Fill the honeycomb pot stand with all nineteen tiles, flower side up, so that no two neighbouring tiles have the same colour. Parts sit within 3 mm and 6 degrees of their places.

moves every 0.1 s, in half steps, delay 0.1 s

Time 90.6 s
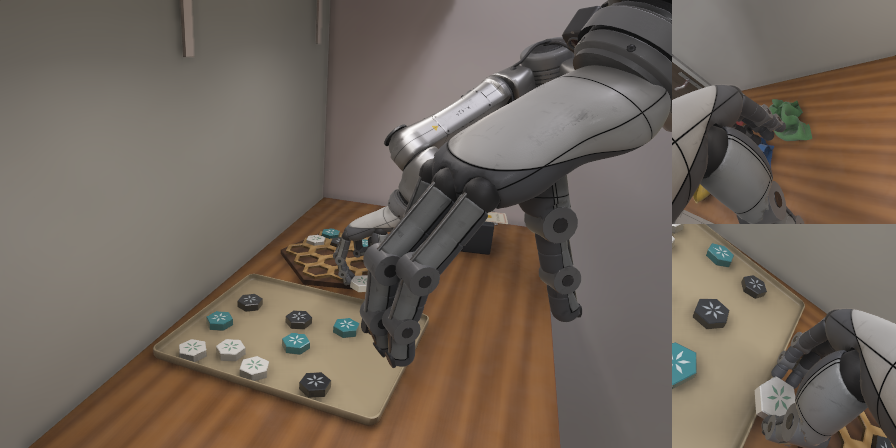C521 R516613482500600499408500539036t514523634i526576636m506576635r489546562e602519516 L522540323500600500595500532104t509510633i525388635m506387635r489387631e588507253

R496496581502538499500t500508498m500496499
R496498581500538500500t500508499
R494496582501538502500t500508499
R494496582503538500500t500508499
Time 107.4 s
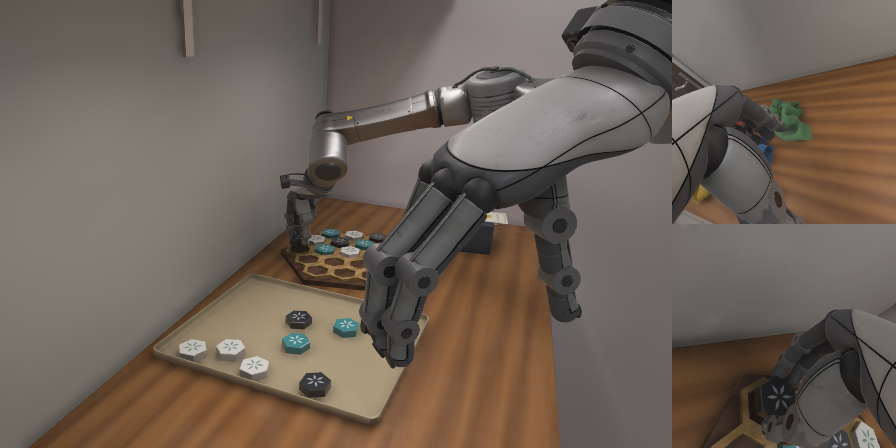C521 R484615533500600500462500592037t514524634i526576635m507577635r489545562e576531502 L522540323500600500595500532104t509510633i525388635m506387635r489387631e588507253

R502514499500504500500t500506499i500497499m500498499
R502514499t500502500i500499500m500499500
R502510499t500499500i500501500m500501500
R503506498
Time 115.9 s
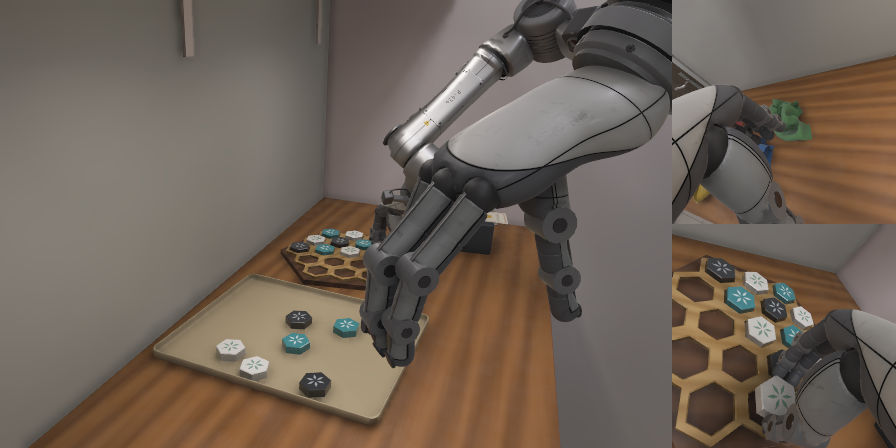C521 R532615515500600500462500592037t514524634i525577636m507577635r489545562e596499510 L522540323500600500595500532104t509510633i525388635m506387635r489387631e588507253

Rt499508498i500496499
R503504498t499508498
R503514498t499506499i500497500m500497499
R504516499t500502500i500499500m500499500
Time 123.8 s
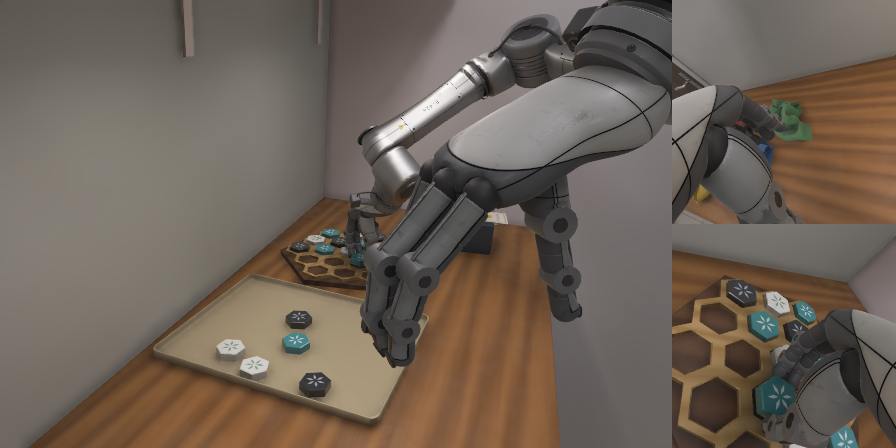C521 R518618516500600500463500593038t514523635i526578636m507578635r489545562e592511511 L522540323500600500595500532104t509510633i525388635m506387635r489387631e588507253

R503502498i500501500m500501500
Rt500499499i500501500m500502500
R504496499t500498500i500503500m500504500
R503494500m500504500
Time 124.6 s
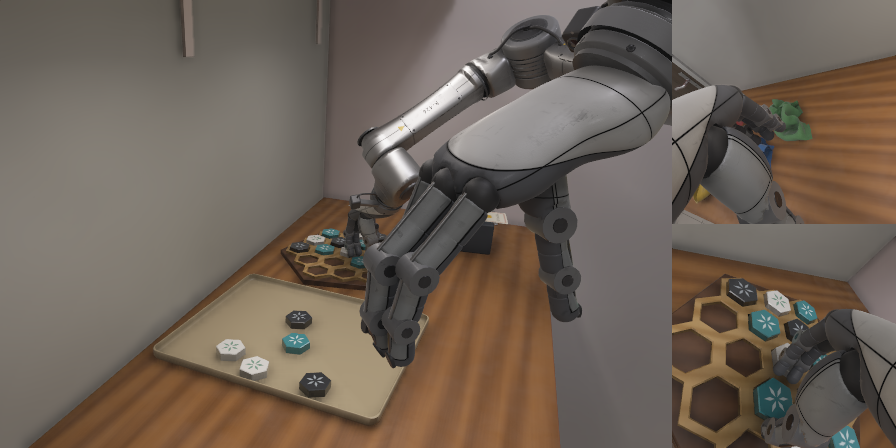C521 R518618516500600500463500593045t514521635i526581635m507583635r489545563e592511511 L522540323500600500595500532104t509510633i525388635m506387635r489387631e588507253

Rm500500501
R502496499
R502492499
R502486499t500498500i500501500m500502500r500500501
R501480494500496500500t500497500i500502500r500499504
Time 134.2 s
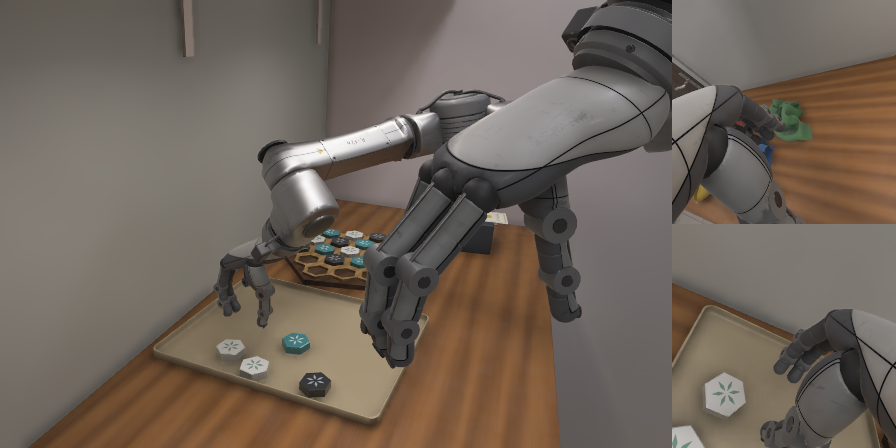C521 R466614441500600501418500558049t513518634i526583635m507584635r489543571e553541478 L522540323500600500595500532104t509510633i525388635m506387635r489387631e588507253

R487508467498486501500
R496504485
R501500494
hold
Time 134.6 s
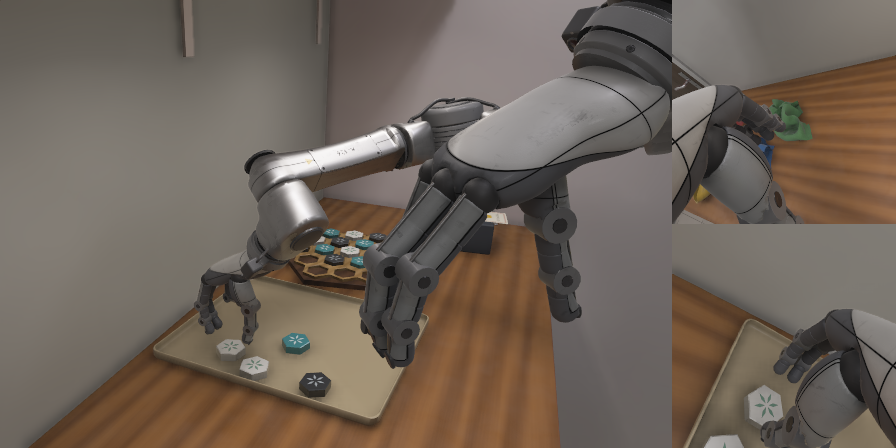C521 R463615435500600500414500552049t513518634i526583635m507584635r489543571e552543476 L522540323500600500595500532104t509510633i525388635m506387635r489387631e588507253

hold
R503510498
R504524499
R504528499
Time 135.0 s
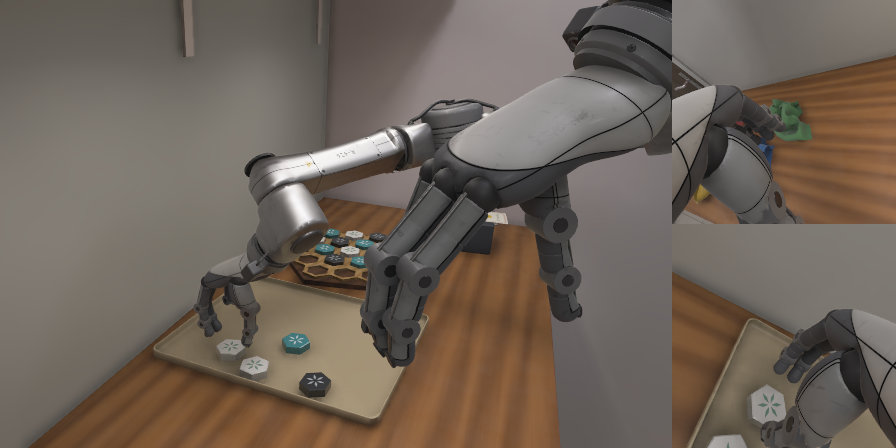C521 R463618434500600500414500552049t513518634i526583635m507584635r489543571e552544475 L522540323500600500595500532104t509510633i525388635m506387635r489387631e588507253

R503520500t500502500i500498500m500498500
R502512499t501505500i500495500m500495500
R503506498t501505500i500495500m500495500
Rt501505500i500495500m500495500
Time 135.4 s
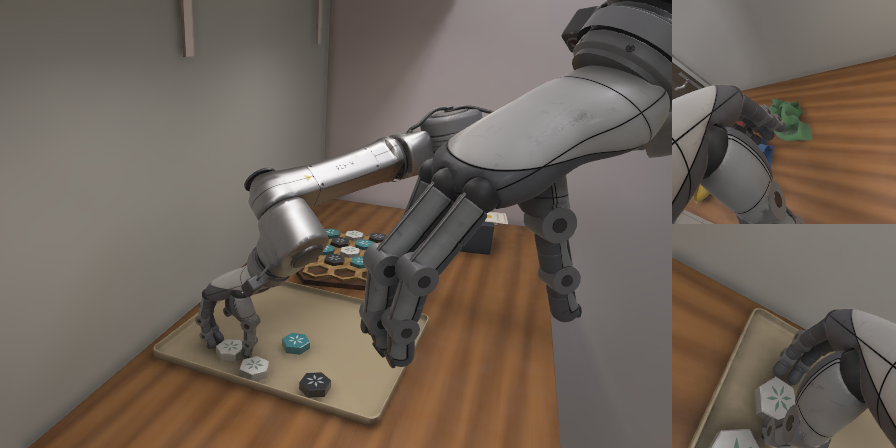C521 R463622435500600500414500552041t514522634i526579635m507579635r489543571e552546474 L522540323500600500595500532104t509510633i525388635m506387635r489387631e588507253

Rt501504500i500495500m500495500
Rt500499500i499499500m500495500
Rt500504499i499499499m500499499
R503496500t501509498i499497499m500499499r500500497
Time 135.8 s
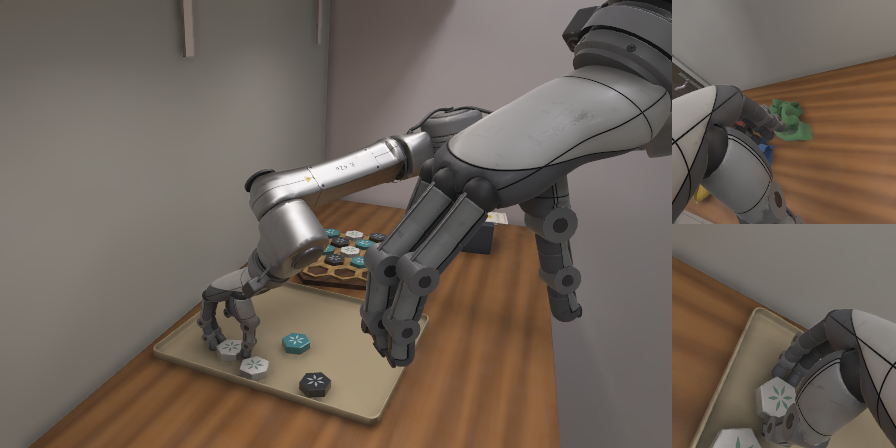C521 R463622435500600500414500552038t514522634i525577635m507576636r489543571e552546474 L522540323500600500595500532104t509510633i525388635m506387635r489387631e588507253

R503488500t501510498
R503476500t500508499i500496500m500497499r500500497
R504466502500502500500t500506499r500500497
R506462511500506500500t500506499r500500497
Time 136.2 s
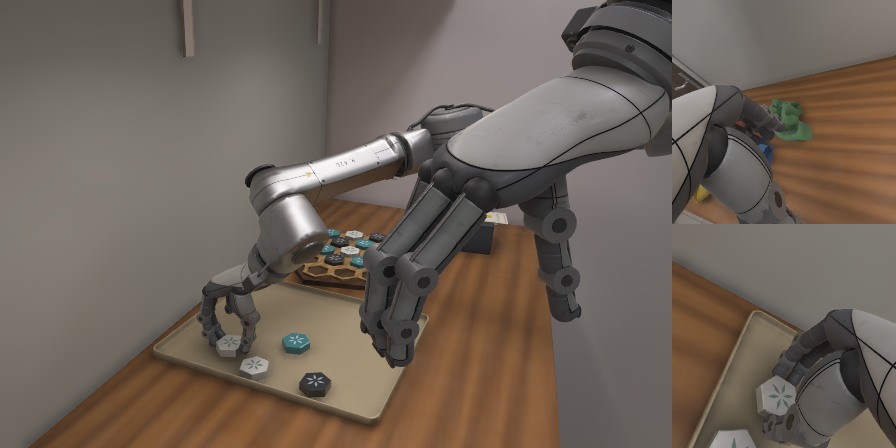C521 R463618435500600500415500552037t514524634i526577636m507577635r489544567e552544475 L522540323500600500595500532104t509510633i525388635m506387635r489387631e588507253

R511466532500512500500t500507499r500500497
R520474553500516500500t500507499r500501497
R528482579502520499500
R532488596502520499500
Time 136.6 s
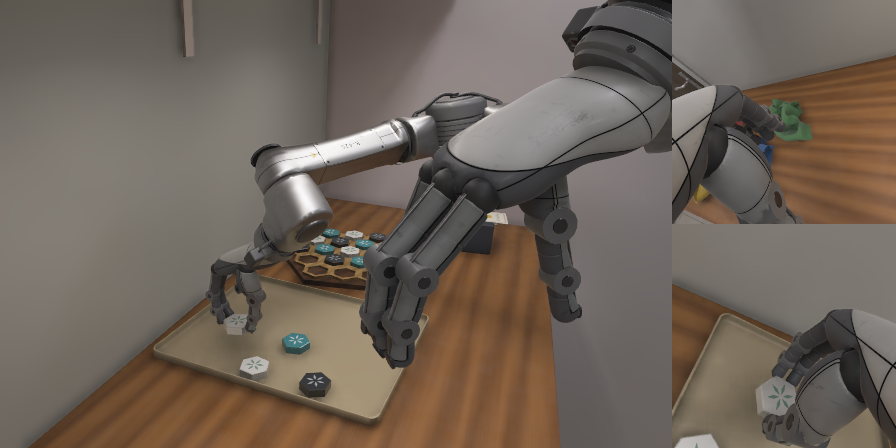C521 R466614443500600500420500559037t514524634i526577636m507577635r489544564e554541479 L522540323500600500595500532104t509510633i525388635m506387635r489387631e588507253

R534492605500520500500t500507499r500501498
R535496606500520500500
R535496606500518500500e541488544
R535496606500518500500
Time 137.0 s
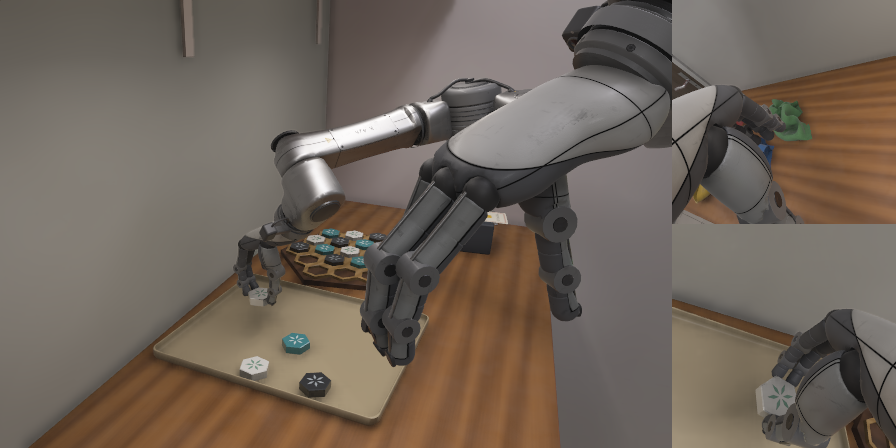C521 R473613467500600500430500571037t514524634i526577636m507577635r489545562e564535492 L522540323500600500595500531104t509510633i525388635m506387635r489387631e588507253

R535498606502520499500
R535496606502520499500
R535498606502520499500
R535498606500520500500
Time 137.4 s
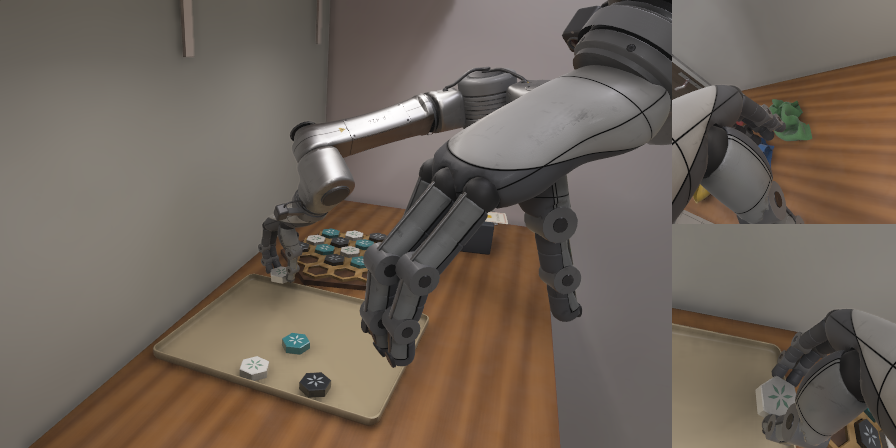C521 R480613490500600500441500581037t514524634i526577636m507577635r489545562e572530500 L522540323500600500595500531104t509510633i525388635m506387635r489387631e588507253

R535498606500520500500
R534498605501518502500
R531502594501518502500
R528504577500520500500
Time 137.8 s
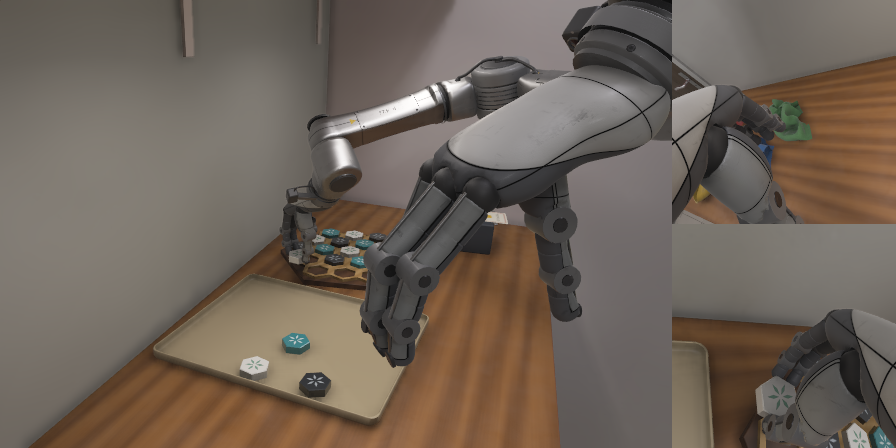C521 R487613511500600500452500588037t514524634i526577636m507577635r489545562e578526504 L523539323500600500595500531104t509510633i525388635m506387635r489387631e588507253

R519504556502518499500
R513504533503514500500
R508504514503508500500
R505500504500504500500
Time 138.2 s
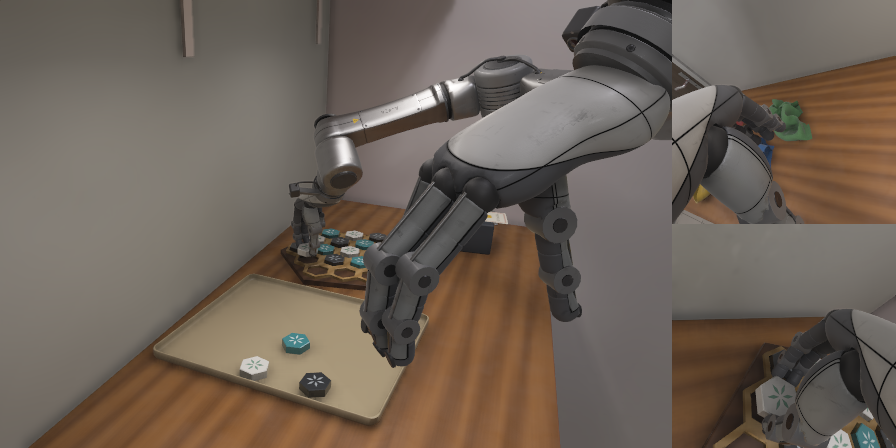C521 R489615520500600501462499592037t514524634i526577636m507577635r489545562e579527505 L522540323500600500595500532104t509510633i525388635m506387635r489387631e588507253

hold
hold
R504504499501500502500
R502512499500502503500t500505499i499497499m500498499
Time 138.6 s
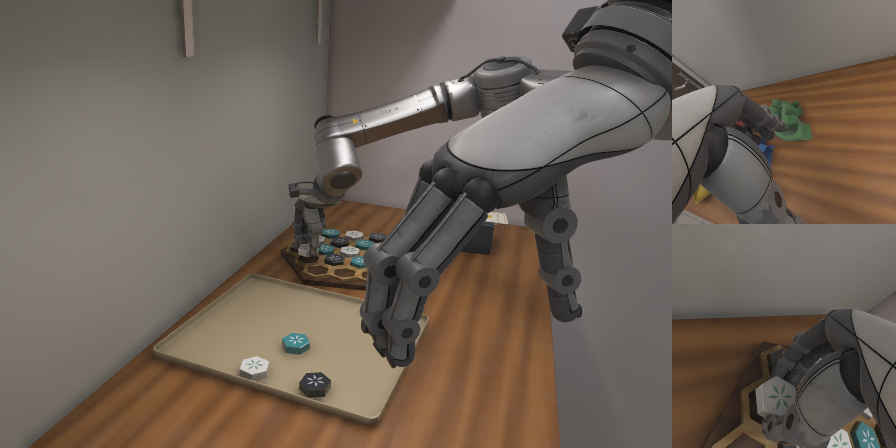C521 R490615520500600500462500593037t514524634i526577636m507577635r489545562e579527505 L522540323500600500595500532104t509510633i525388635m506387635r489387631e588507253

R502516499t500502500i500499500m500499500
R502512499t500499500i500501500m500501500
R504506499
Rt500499500i500501500m500501500
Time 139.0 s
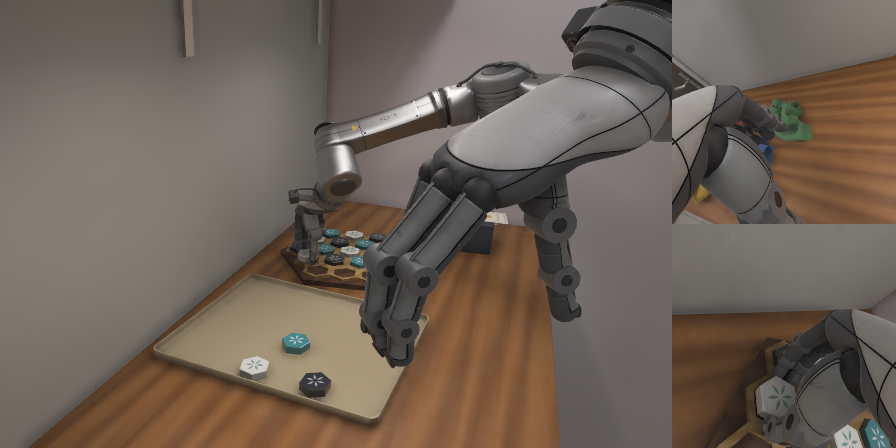C521 R489619520499600500463500593039t514522634i526578636m507578635r489545562e579529504 L522540323500600500595500532104t509510633i525388635m506387635r489387631e588507253

R503498498t500499500i500501500m500502500
Rt500498500i500503500m500503500
R502494499m500503500
R502492499m500503500
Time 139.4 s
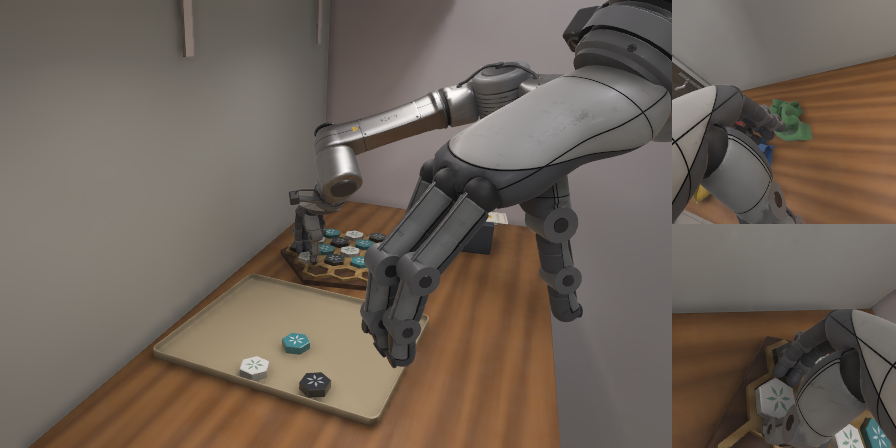C521 R490619520499600500463500593042t514521634i526580636m507579635r489545562e579529504 L523540323500600500595500532104t509510633i525388635m506387635r489387631e588507253

Rm500503501
Rm500501500
hold
R504496499
Rm500499500
R502490499i500501500r500499502
R502484499t500498500i500502500m500501500r500499505
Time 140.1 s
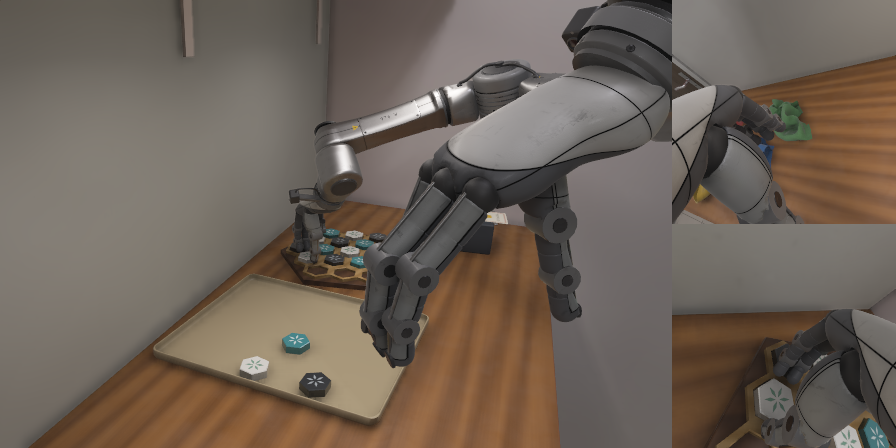C521 R490618520499600500463500593044t514520634i526581636m507581635r489545562e579528504 L522540323500600500595500532104t509510633i525388635m506387635r489387631e588507253

R504478495501496502500i500502500r500499506
R505476486501492502500r500499506
R506478465500488500500r500499504
R507482442500484500500r500500503
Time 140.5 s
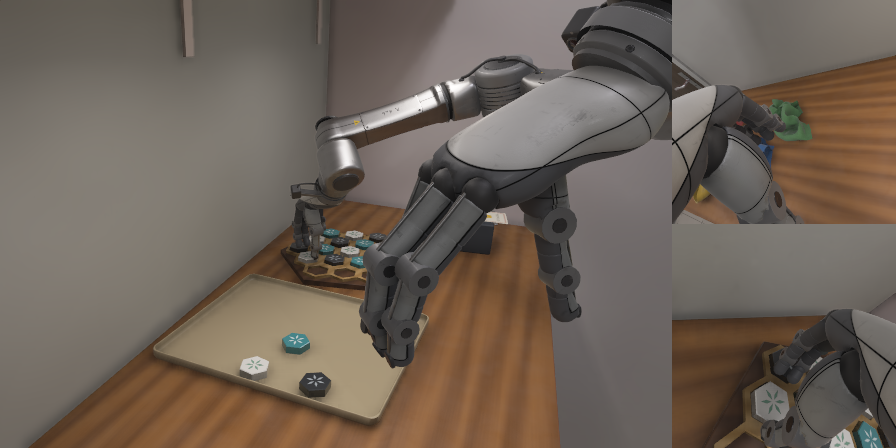C521 R490614518498600501460499591048t513519634i526583636m507583635r490544569e580525505 L522540323500600500595500532104t509510633i525388635m506387635r489387631e588507253

R508488421500480500500
R510492404499480498500
R511496396499480498500
R510496394500480500500
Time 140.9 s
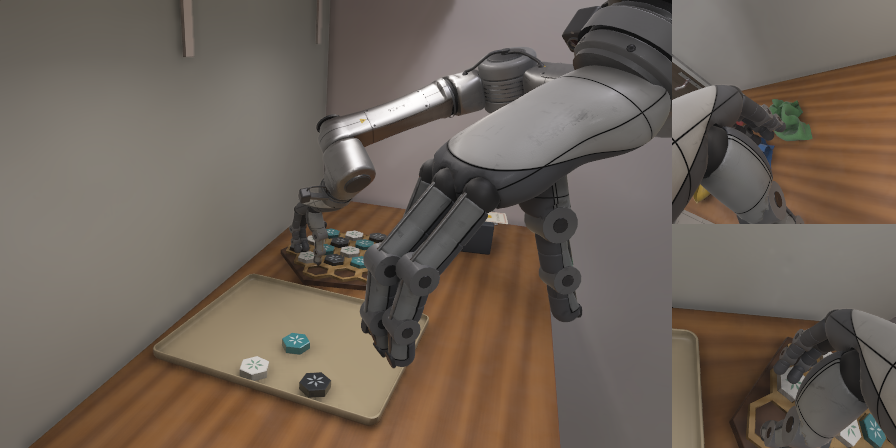C521 R491612501499600500447499585048t513519634i526583636m507583635r490544571e580523505 L522540323500600500595500532104t509510633i525388635m506387635r489387631e588507253

R509496396500478500500
R510498397499478498500
R511498396499480498500
R511498396500480500500
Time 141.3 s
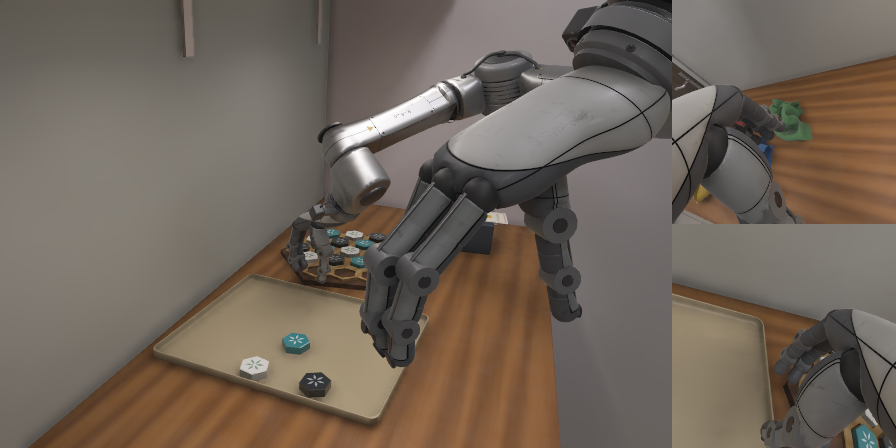C521 R492612480499600500435499576048t513519634i526583636m507583635r490544571e577526503 L522540323500600500595500532104t509510633i525388635m506387635r489387631e588507253

R511498396500480500500
R509498396499480498500
R509496396499480498500
R511498396500478500500
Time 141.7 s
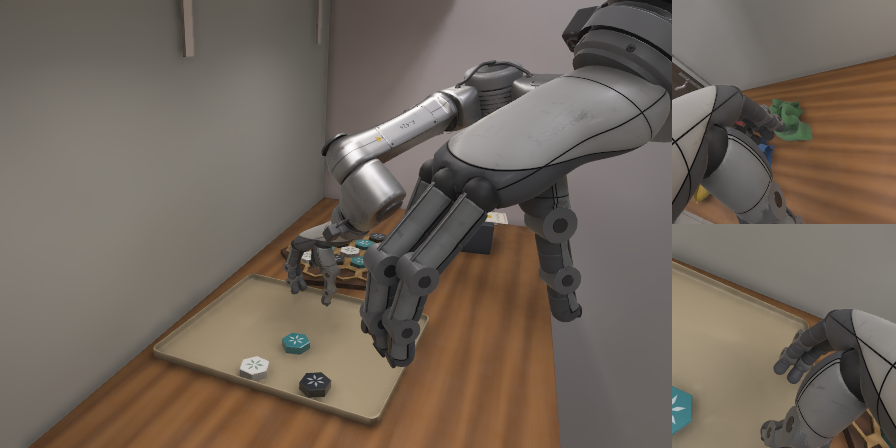C521 R494612458499600500425499566048t513519634i526583636m507583635r490544571e571531499 L522540323500600500595500532104t509510633i525388635m506387635r489387631e588507253

R511498396500478500500
R511498396500480500500
R510498397500480500500
R510502397500480500500e464544452
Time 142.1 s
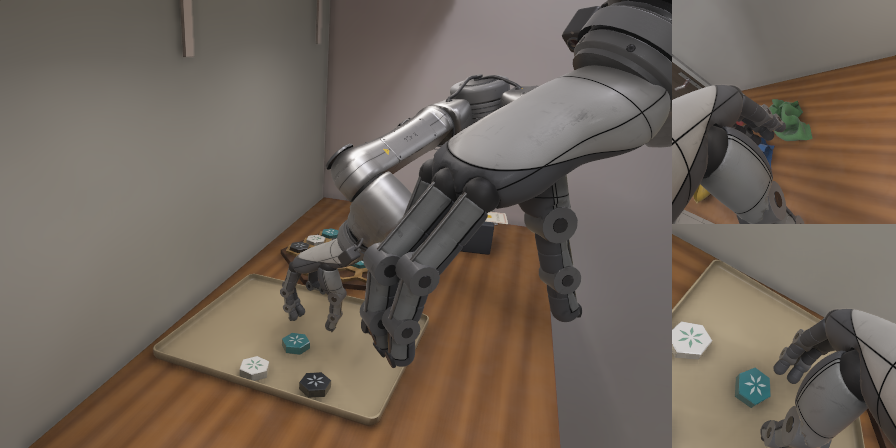C521 R495612439499600500417499555048t513519634i526583636m507583635r490544571e566535494 L522540323500600500595500532104t509510633i525388635m506387635r489387631e588507253

R509506406499480498500
R508508418499480498500
R508510441500482500500
R507508462500484500500
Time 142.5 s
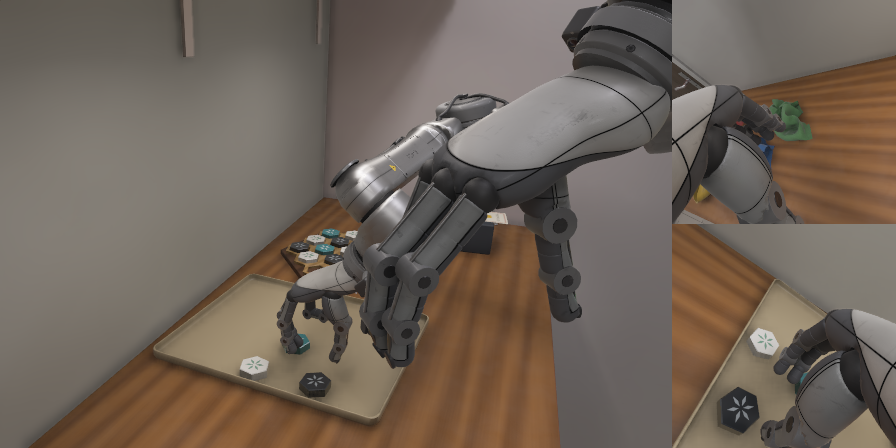C521 R497614418500600500409500541048t513519634i526583636m507583635r490544571e558543484 L522540323500600500595500532104t509510633i525388635m506387635r489387631e588507253

R504504482
hold
hold
hold
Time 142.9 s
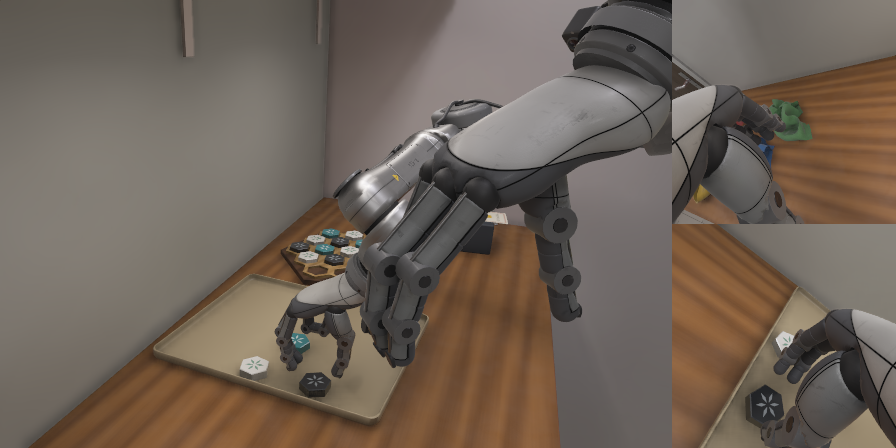C521 R497615415500600500407500536048t513519634i526583636m507583635r490544571e558544483 L522540323500600500595500531104t509510633i525388635m506387635r489387631e588507253

R503512500
R503524500
R504528499
R503520498t500502500i500497500m500499501
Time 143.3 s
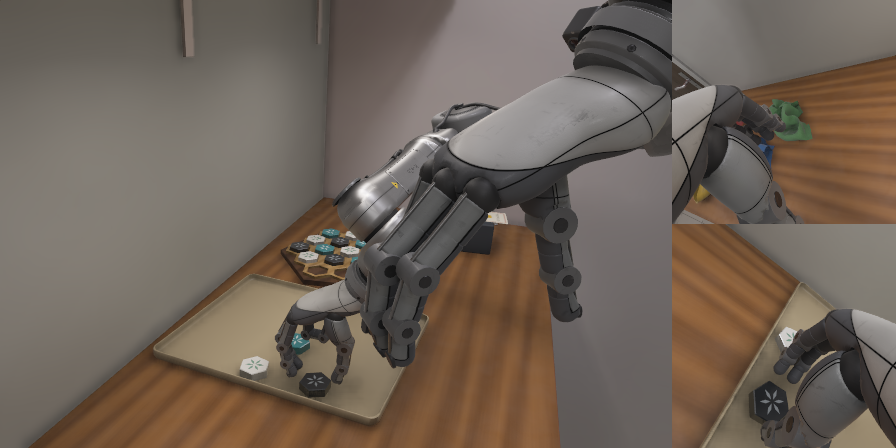C521 R497619415500600500407500536048t513519634i526583636m507583635r490544571e558545483 L522540323500600500595500532104t509510633i525388635m506387635r489387631e588507253

R502512499t501505500i500494500m500496501
R502506499t501505500i500494500m500495500
Rt501505500i500494500m500494500
Rt501504500i500497500m500494500
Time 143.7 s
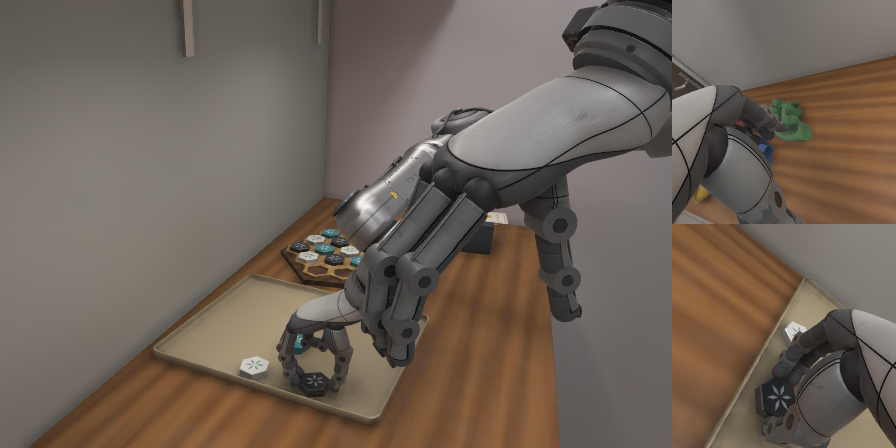C521 R497622415500600500407500536039t514523634i526578636m507578636r490544571e558547482 L522540323500600500595500532104t509510633i525388635m506387635r489387631e588507253

Rt500500499m500499500
Rt500505499i499496499m500498499r500500499
Rt501508499i499495499r500500497
R503488500t501509499i499496499m500497499
R503478500t501509499i500496499r500500497
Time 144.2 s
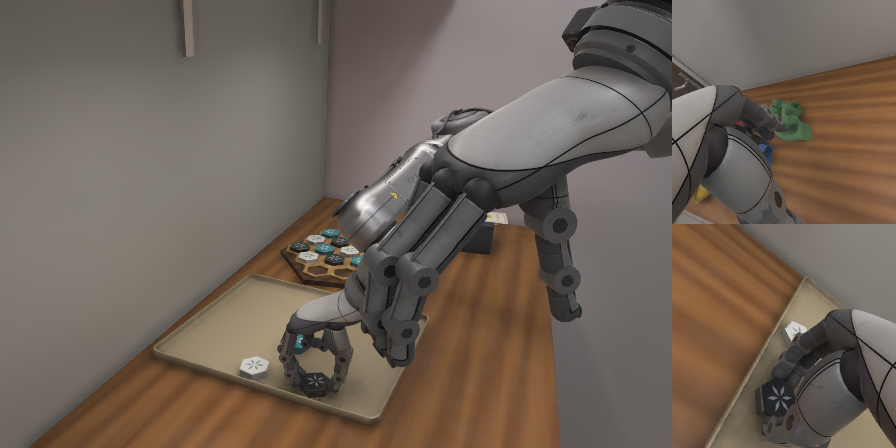C521 R497621415500600500407500536037t514523634i525576636m507576636r490544568e558547482 L522540323500600500595500532104t509510633i525388635m506387635r489387631e588507253

R502468503500504503500t501508499r500500497
R506464511501508502500t500508499r500500497
R511466532500514500500t500508499r500500497
R517472552500520500500
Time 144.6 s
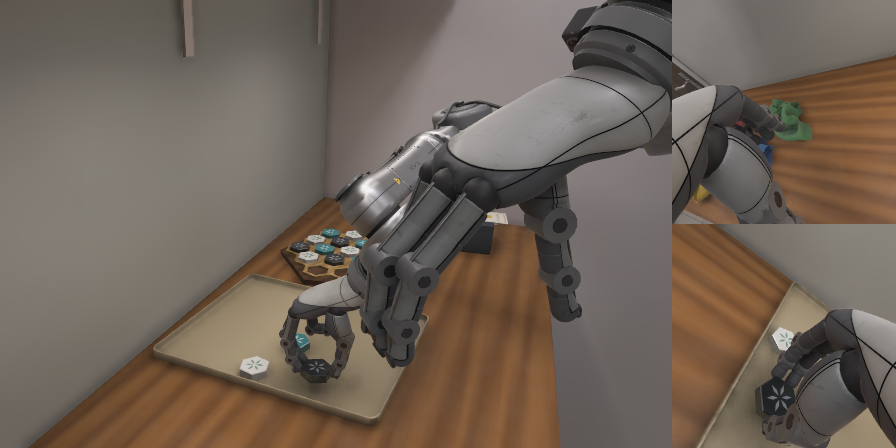C521 R498615418500600500409499541037t514523634i526576636m507577636r490544565e559543485 L522540323500600500595500531104t509510633i525388635m506387635r489387631e588507253

R526482578500524500500t500508499r500501498
R531488597500526500500
R535494609502526499500
R535496612502524499500t501508498r499501499
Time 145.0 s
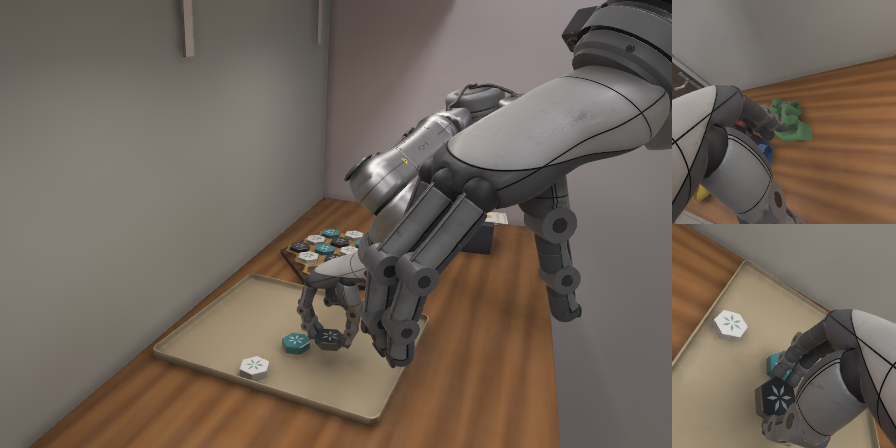C521 R503613437499600500418499557037t514523634i526576636m507577636r490545563e567536495 L522540323500600500595500531104t509510633i525388635m506387635r489387631e588507253

R535498612500524500500
R535498612500526500500
R535498612502526499500
R533496613502524499500
